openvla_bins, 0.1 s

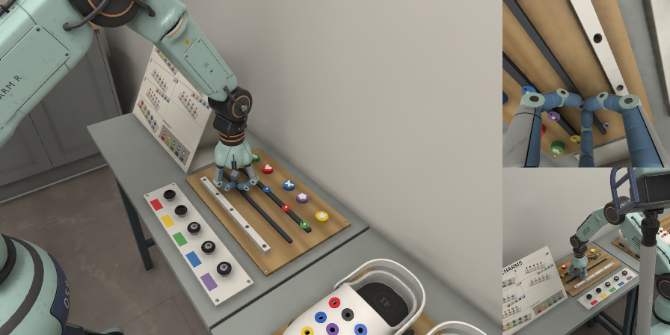R -43 50 941, 1 78 62, -90 -26 34, 9, tips 0 -16 133, 5 3 131, -13 8 132. Base. Camera 640, -2 -78 -63

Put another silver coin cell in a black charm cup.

127 124 123 128 128 128 12 128 128 128 128 128 128 128 128 128 128 128 128
